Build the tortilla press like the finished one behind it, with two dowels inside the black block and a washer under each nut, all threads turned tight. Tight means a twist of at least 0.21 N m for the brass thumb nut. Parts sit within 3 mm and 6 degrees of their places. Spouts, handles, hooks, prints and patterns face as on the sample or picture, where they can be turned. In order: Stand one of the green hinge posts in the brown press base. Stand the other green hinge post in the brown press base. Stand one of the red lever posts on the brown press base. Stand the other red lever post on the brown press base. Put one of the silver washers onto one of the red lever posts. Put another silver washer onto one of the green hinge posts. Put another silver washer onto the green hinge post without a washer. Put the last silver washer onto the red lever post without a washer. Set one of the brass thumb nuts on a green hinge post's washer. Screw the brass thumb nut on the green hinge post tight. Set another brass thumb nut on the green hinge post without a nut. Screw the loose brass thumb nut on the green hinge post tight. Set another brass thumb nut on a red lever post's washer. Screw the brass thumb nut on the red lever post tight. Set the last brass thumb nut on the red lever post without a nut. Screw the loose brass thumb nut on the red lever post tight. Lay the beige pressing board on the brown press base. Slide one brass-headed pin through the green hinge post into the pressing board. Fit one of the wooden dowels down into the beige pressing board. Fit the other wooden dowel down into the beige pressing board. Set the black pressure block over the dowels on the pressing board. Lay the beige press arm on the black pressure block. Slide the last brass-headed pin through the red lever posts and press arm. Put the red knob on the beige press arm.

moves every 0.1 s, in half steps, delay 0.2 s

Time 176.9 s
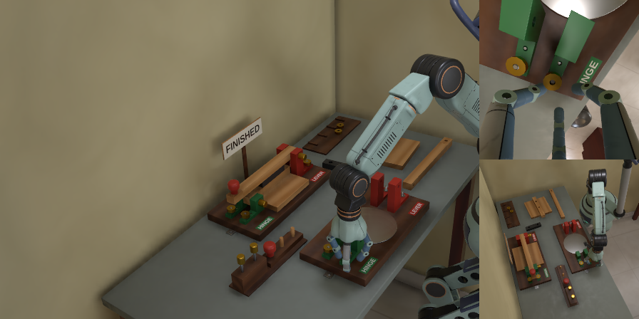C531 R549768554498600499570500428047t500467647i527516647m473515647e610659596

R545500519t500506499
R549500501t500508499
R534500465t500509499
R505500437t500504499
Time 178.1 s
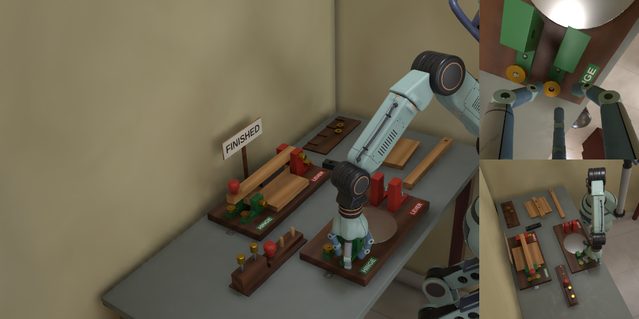C531 R552768557499600499570500428049t500463648i527516647m473515647e612657598

R534500465t500507499
R508500436t500505499
R466500452t500502500
R439502492t500501500
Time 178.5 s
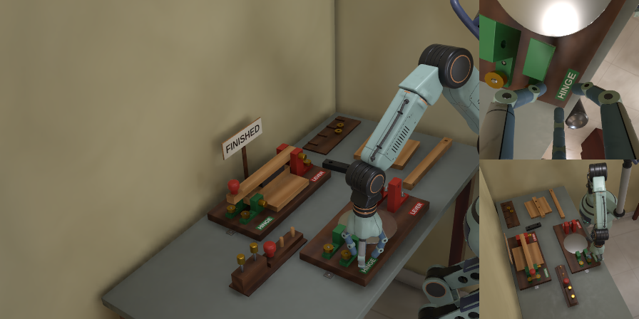C531 R559768551499600500569500428045t500470646i527516647m473515647e614656596

R456502524t500499500
R488500542
R513500539t500497501
R531502537
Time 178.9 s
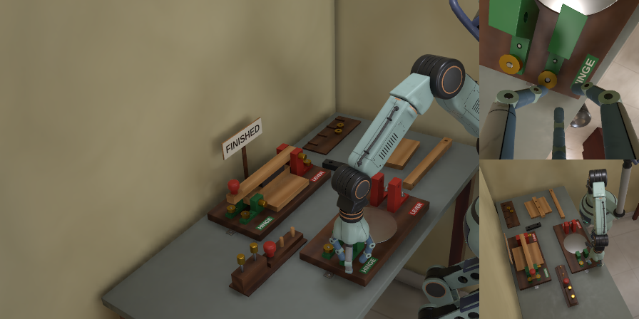C531 R549768553499600499570500428045t500470646i527516647m473515647e610660596

R549500524
R553500503t500506499
R535500463t500507498
R505500437
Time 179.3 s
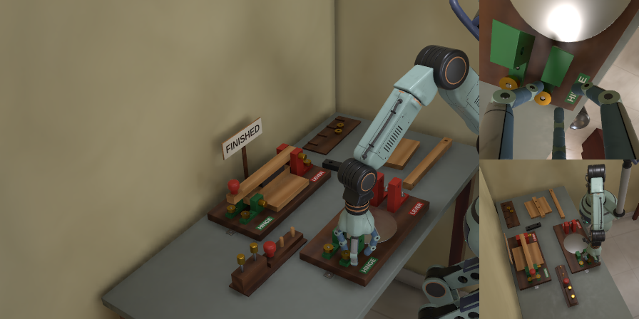C531 R558769558499600499569500428047t500467647i527516647m473515647e615655599

R465502454t500501500
R439502492t500499500
R456500524
R489500543
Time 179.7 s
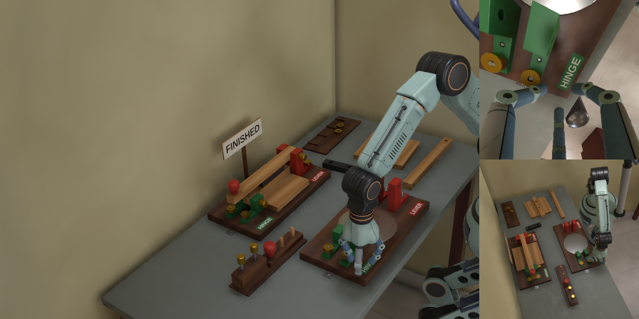C531 R552769549499600500569500428044t500471646i527516647m473515647e611660594

R515498540
R531500537
R547500523
R551500502t500507499
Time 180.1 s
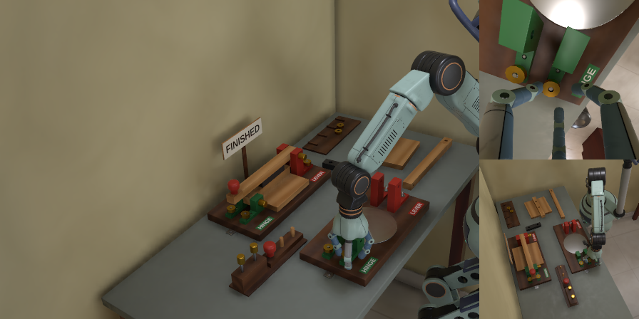C531 R552769557499600499570500428049t500463647i527516647m473515647e612657598

R535500463t500508499
R508500436t500503500
R465502454
R437502491t500499500
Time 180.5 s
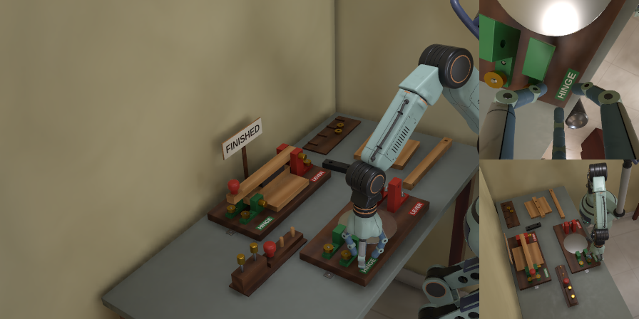C531 R559768551499600500569500428045t500471647i527516647m473515647e614656596

R456500524t500499500
R489500543
R514500542t500498500
R532502535
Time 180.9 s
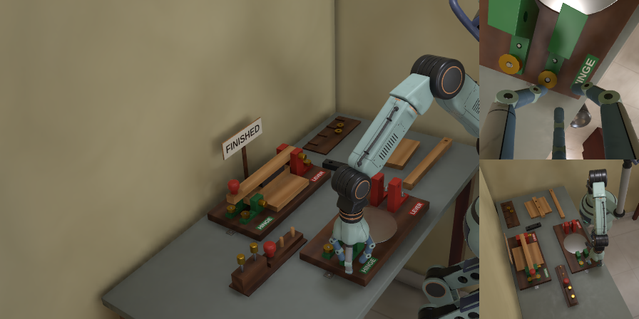C531 R549769553499600499570500428046t500469647i526516647m473515647e610660596

R546500520
R551500502t500507499
R535500463t500508499
R508500436
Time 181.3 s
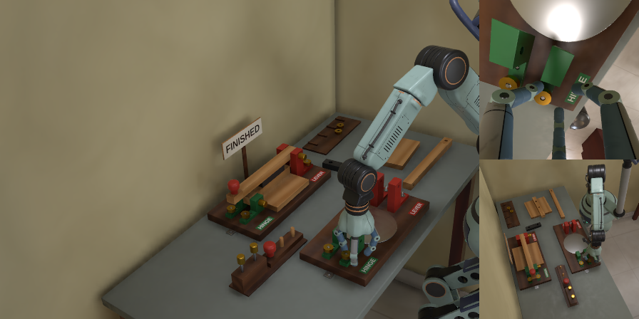C531 R557769558499600499569500428047t500466647i526516647m473515647e615655599

R465500454t500501500
R439500492t500498500
R456502524
R488502542
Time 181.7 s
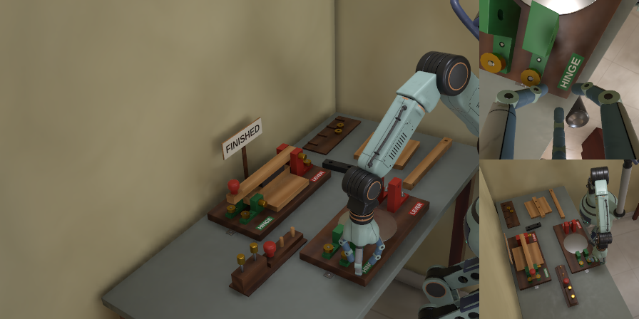C531 R552769549499600500569500428044t500471646i526516647m473515647e611660594

R512500541
R531500537
R548500521
R553500503t500507499
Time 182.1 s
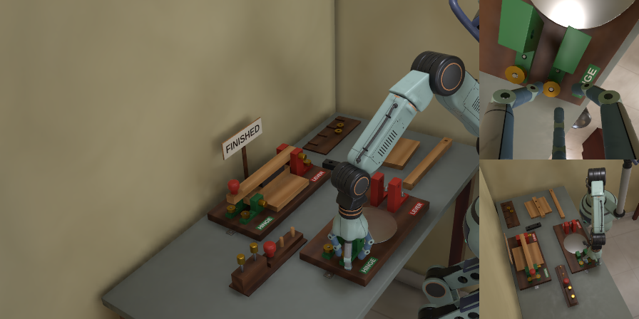C531 R552769557499600499570500428049t500463648i526516647m473515647e612658598

R534500465
R505500437t500504499
R465502454t500500499
R439502492t500499500
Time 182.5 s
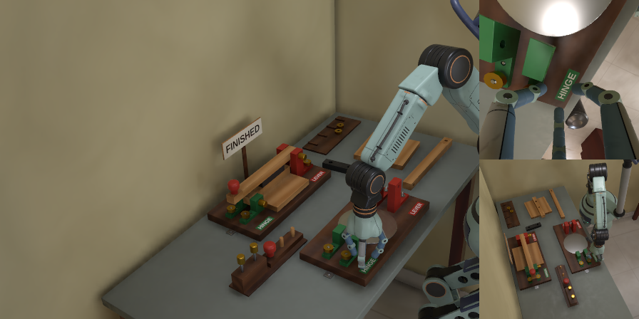C531 R559769551499600500569500428045t500470647i526516647m473515647e614656596

R456500524
R490500541
R515500540
R529500537t500499500
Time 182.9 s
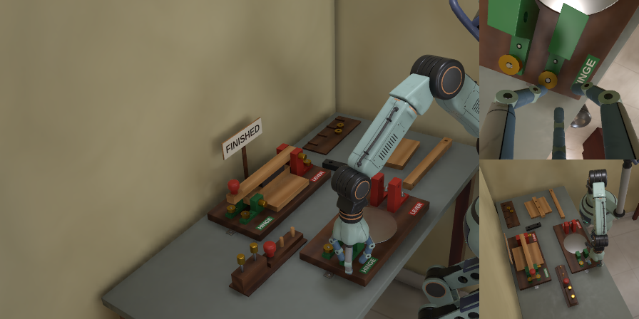C531 R549769553499600499570500428046t500469647i526516647m473515647e610660596

R525500535t500504499
R513500532t500506499
R504500519
Rt500501500
